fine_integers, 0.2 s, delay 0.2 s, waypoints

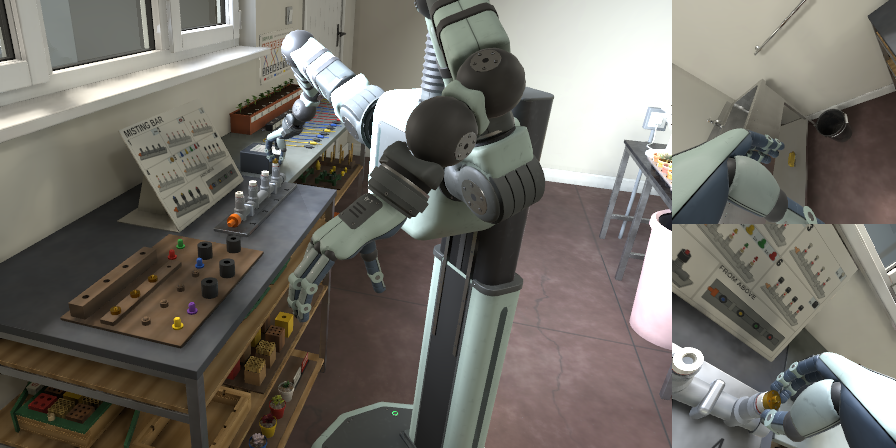R 99 -744 110, 0 -2 -100, 51 -86 2, 17, tips 12 22 104, 20 53 105, 5 51 105, -8 35 47. L 407 352 344, 0 0 -100, -100 0 0, 81, tips 13 10 103, 18 -89 104, 3 -89 105, -11 -90 102. Base. Camera 631 789 662, -40 -81 -43, -91 42 5
9919,-74412,10954,30141,8221,-84,1729,1182,2232,10446,2038,5339,10536,502,5102,10478,-846,3543,4717,40738,35151,34442,22200,-22216,-31,8060,1259,1027,10332,1775,-8898,10428,335,-8947,10526,-1057,-9014,10208,0,0,0

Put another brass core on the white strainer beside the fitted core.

9943,-74361,11004,30138,8219,-85,3530,1288,1518,10447,2040,6281,10533,502,6241,10477,-843,3414,5351,40727,35216,34432,22200,-22215,-4,8060,1259,1027,10332,1776,-8898,10428,335,-8947,10526,-1057,-9014,10208,30,-3,10
